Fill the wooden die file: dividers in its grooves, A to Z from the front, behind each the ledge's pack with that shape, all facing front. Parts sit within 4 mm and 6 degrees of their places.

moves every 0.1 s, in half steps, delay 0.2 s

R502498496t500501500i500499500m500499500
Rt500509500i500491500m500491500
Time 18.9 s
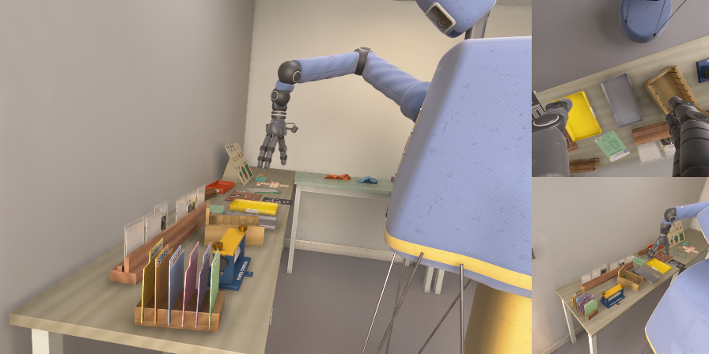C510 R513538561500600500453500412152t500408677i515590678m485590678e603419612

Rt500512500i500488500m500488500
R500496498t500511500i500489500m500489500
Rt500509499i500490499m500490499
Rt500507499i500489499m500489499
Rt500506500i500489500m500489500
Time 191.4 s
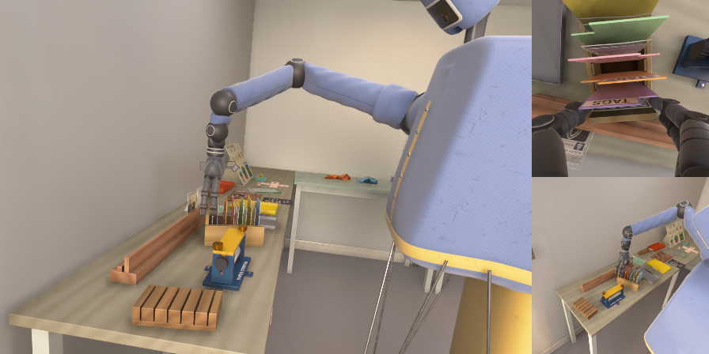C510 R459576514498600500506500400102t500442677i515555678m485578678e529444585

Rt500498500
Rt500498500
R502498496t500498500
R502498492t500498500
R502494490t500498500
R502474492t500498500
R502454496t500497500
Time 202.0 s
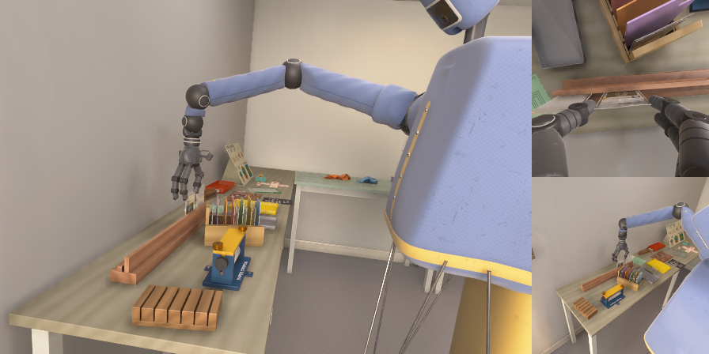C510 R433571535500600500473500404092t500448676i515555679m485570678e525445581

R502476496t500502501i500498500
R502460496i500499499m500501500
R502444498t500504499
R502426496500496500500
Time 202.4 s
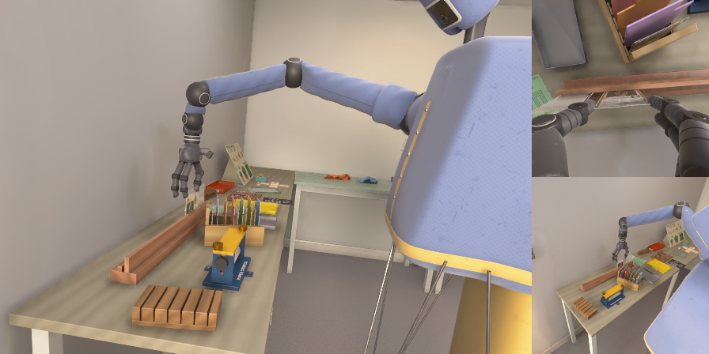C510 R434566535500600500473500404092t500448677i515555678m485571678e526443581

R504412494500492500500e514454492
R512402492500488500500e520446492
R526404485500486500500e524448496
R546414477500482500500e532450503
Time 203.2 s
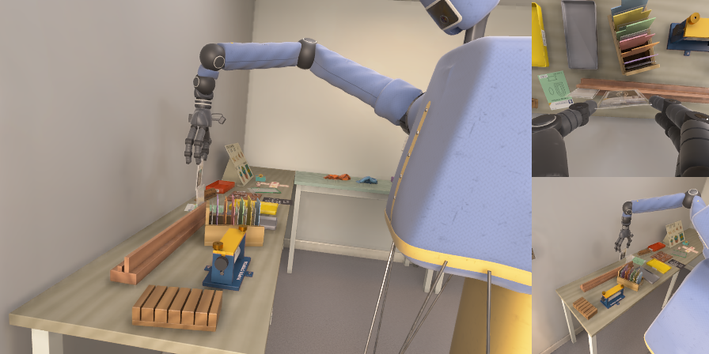C510 R447534529499600501492501400091t500450676i515557678m485571678e540422583

R593504456500486498500
R577510460500488498500
R561514469500492498500
R544514477498496498500
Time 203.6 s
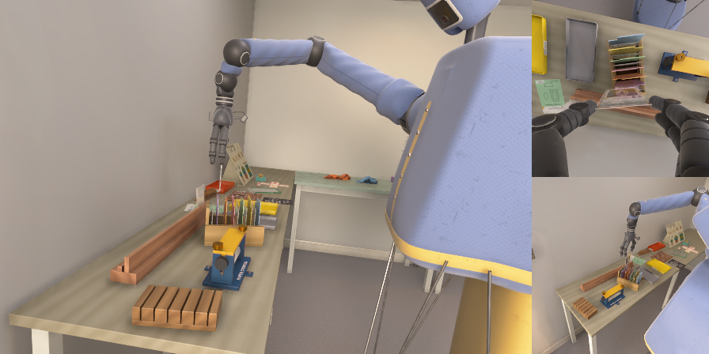C510 R466533520499600501504501400091t500450676i515557678m485571678e547420589

R528510485
R514504492
hold
hold
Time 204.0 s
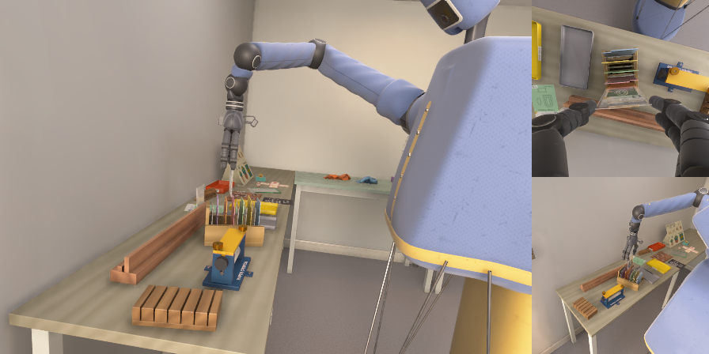C510 R473536517499600500506500400091t500450676i515557678m485571678e548421591

R502496496
hold
R502500498
R502506498
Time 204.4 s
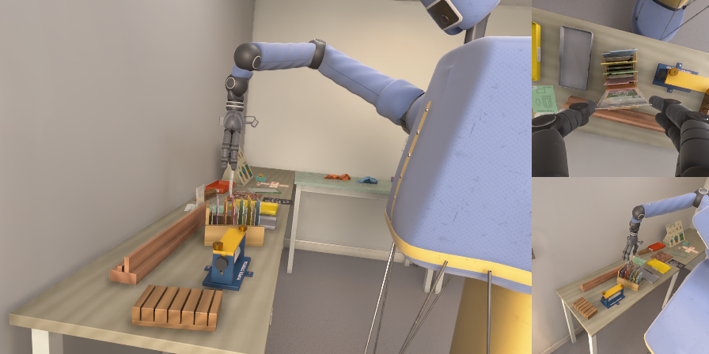C510 R473536517500600500505500400091t500450676i515557678m485571678e548421591

R502520498e494508500
R502536496e488518500
R502554496502498500500e482530504
R502574498e476546508
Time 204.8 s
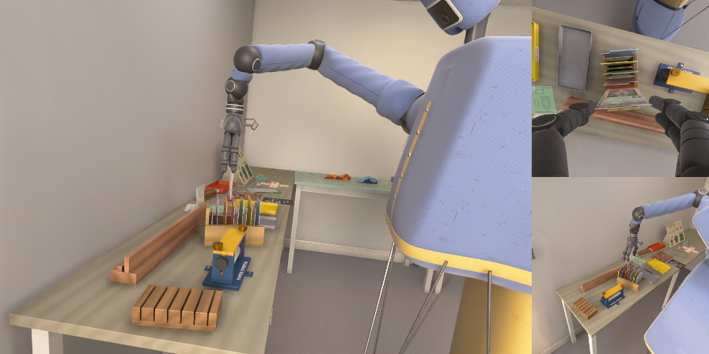C510 R473541517500600500505500400091t500450676i515557678m485571678e547423591

R500582498e476550510
R500582498e476552508
R502566498e482542508
R502542496e490530508
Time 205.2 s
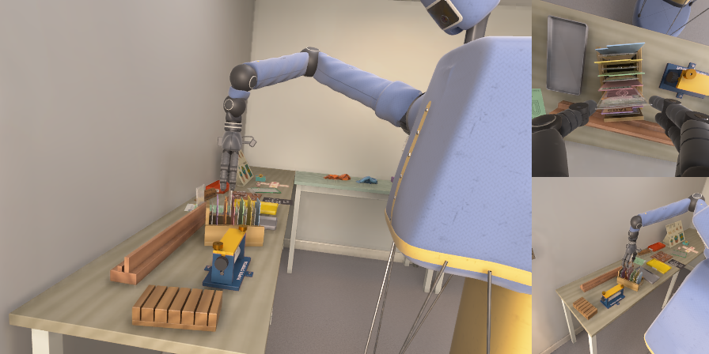C510 R473558517500600500506500400091t500450676i515557678m485571678e541432591

R502520496e496518506
R502506498500500502500
R502500498
hold
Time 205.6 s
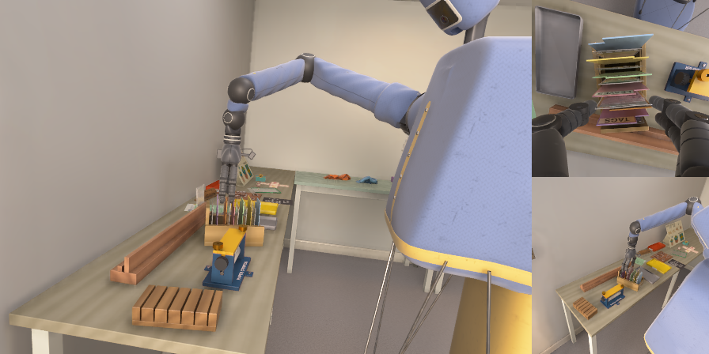C510 R473565517499600500506500400091t500450676i515557678m485571678e540436592

hold
R502500498
R502502496
R502510496
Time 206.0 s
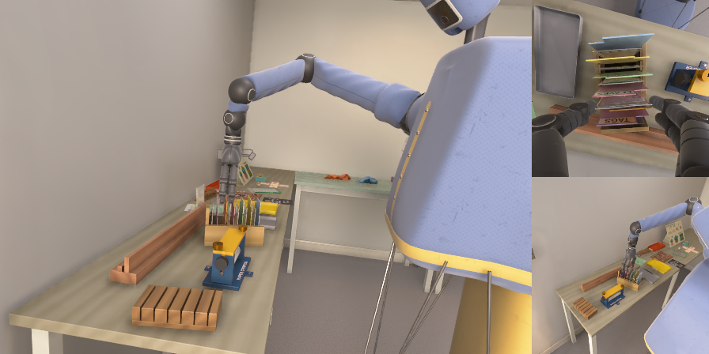C510 R473565517499600500506500400091t500450676i515557678m485571678e540437592

R502520498
R502528498
R500530498
R502526496
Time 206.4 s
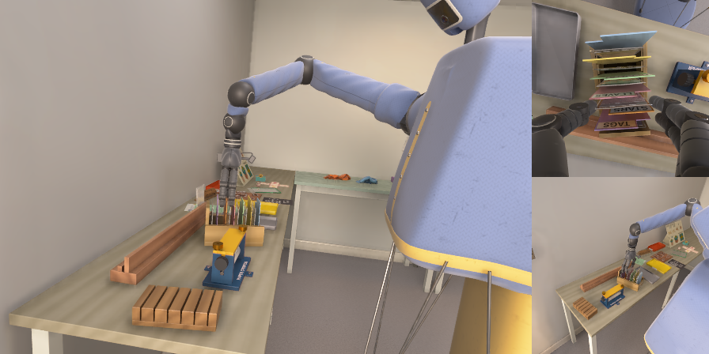C510 R473570517500600500506500400091t500450676i515557678m485571678e538439592

R504522496
R502514498e496508500
R500506498
R502502498
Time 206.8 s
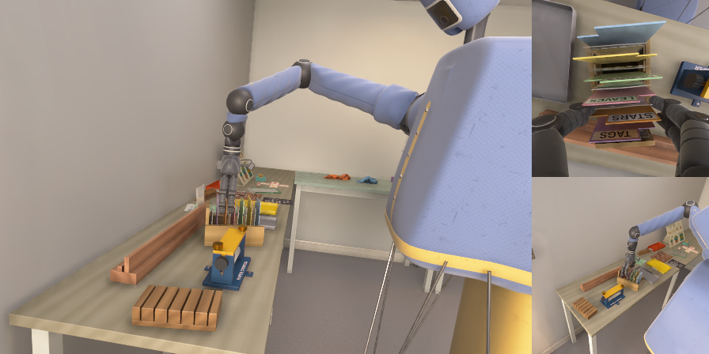C510 R473575517499600500506500400091t500450676i515557678m485571678e537442592

R502502498
hold
hold
hold
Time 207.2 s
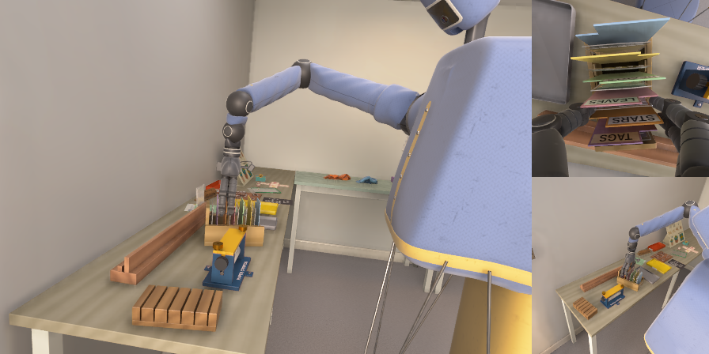C510 R473576517499600500506500400091t500450676i515557678m485571678e537442592

R502500496t500498500i500499500
hold
R502502498
Rt500499500
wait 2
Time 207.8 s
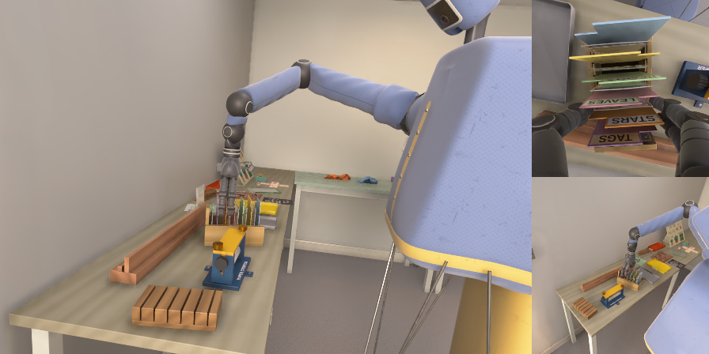C510 R473576517499600500506500400093t500448676i515557678m485571678e536443592

Rt500498500
hold
Rt500498500
Rt500498500
Rt500498500
Rt500498500
Rt500498500
Rt500498500
Rt500498500
Rt500498500
Rt500498500
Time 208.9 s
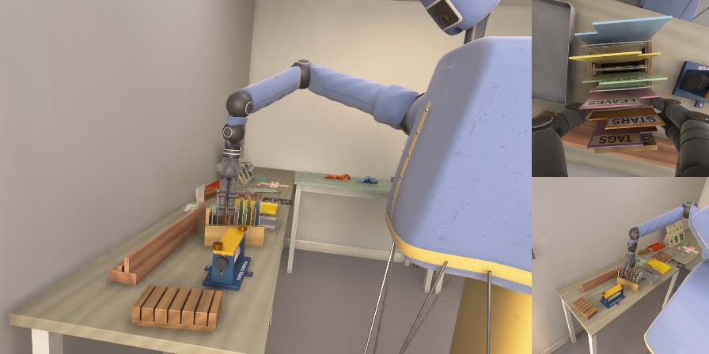C510 R473576517499600500506500400099t500442676i515556678m485571678e536443592

Rt500498500
R500498496t500498500
R502498492t500498500
R504494490t500498500
R504474492t500498500
R502454496t500498500
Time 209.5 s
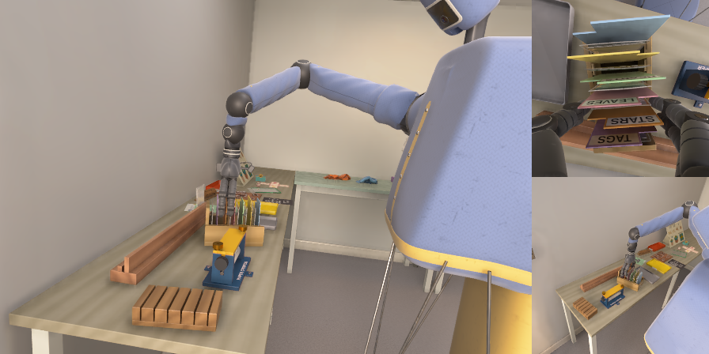C510 R473576516499600500506500400101t500440676i515556678m485571678e536443591

R502444498t500498500
R502450498e512474500
R500466498
R500484498t500499500
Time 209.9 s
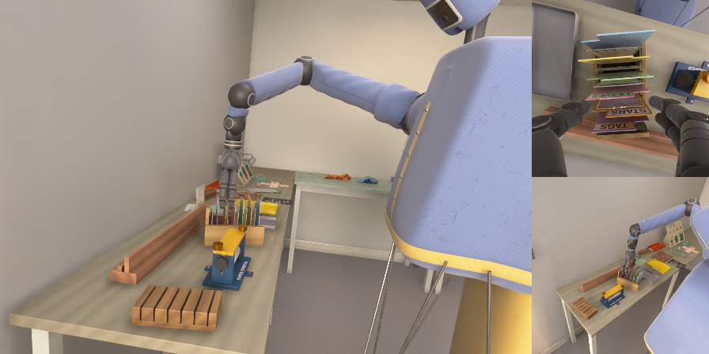C510 R473566516499600500506500400104t500438676i515556678m485571678e539437592

Rt500499500
hold
Rt500499500
hold
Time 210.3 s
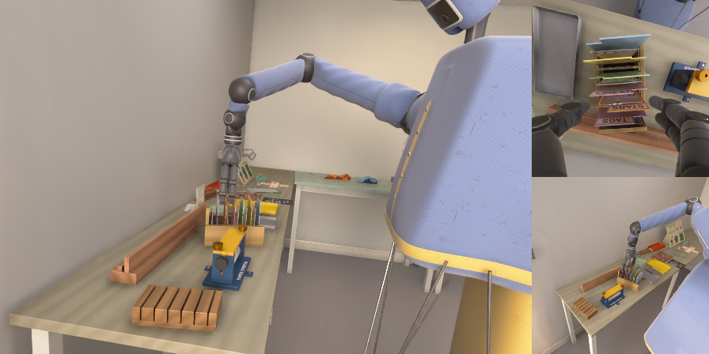C510 R473565516499600500506500400104t500437676i515556678m485571678e539436592

R502494496t500504500i500495500m500495500
R500484496500496500500t500511500i500487500m500487500
R500472496500488500500t500511500m500487500
R502474492498468500500t500508500i500488500m500487500
R502484488498448498500t500504500i500488500m500487500e504486496
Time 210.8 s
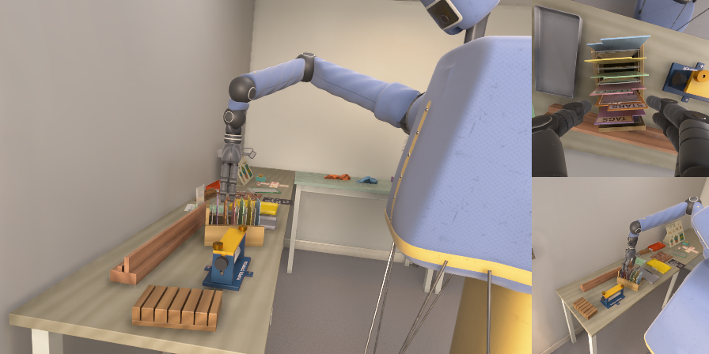C510 R473562516499600500510500401086t500445676i515546678m485561678e540435592

R502492488498436498500t500503500i500488500m500487500e498486490
R500496486498432498500t500508500i500489500m500487500e496488490
R500498486498430498500t500512500i500489500m500488500e494488488
R500498486498430498500t500512500i500489500m500488500
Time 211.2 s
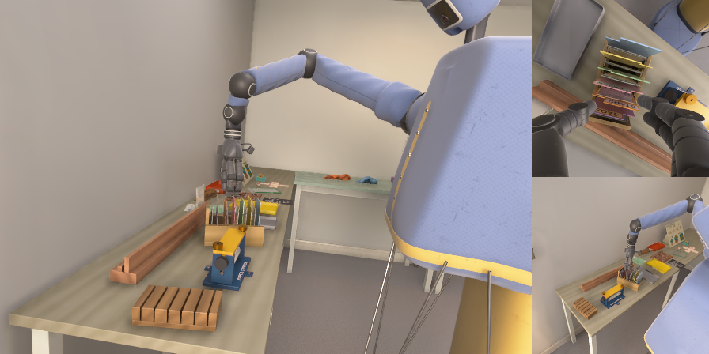C510 R473560514501600498552498415067t500450676i515533678m485547678e540431589

R500496486498430498500t500512500i500489500m500488500
R502496486498430496500t500512500i500489500m500489500
R502498486498430496500t500512500i500490500m500489500e485484474
R500498486500430496500t500512500i500496500m500489500e483480470
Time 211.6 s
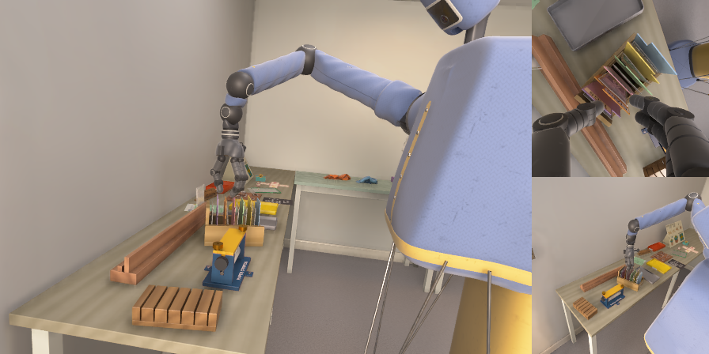C510 R473560511504600497588495452039t500466676i515521678m485533678e538428586

R500496484500430496500t500512500i500496500m500489500e481480466
R500496486500436496500t500512500m500489500e483482468
R502498488500448498500t500501500i500499500m500500501
R504498492500462500500t500503498i500495499m500497499
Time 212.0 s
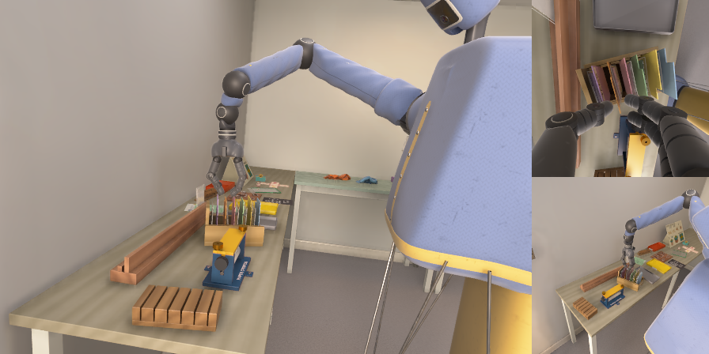C510 R473560508508600500599492506012t500482677i515514678m485519678e534423578

R502498494500480500500t500503500i500499500m500495500
R502496496500492500500m500495500
Rm500496500
Rt500502499i500499499m500498499
